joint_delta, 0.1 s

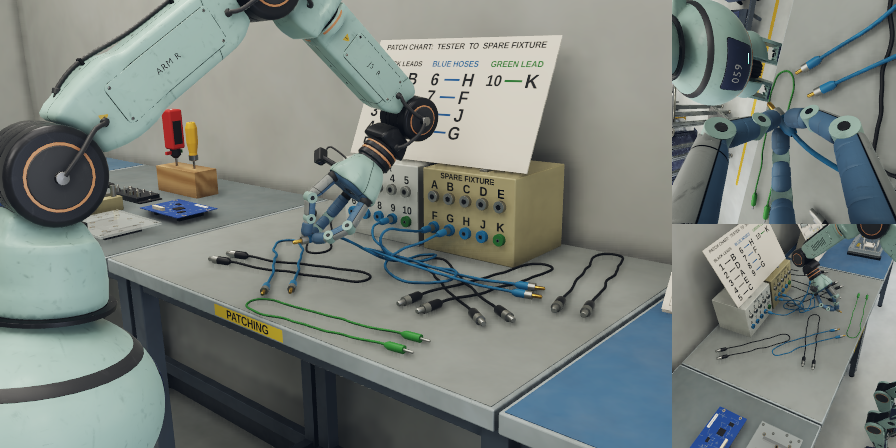R joints 8 41 84 9 93 8, 381 -21 100, -69 23 -69, 65 -23 -73, 8, tips 0 -12 145, 11 3 144, -12 3 144. Torso joints 272. Base. Camera -370 -846 415, 67 69 -26, 71 -70 -4

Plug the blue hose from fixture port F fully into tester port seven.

R503427553540419573492t500499500i487498493m513499494 B500500500
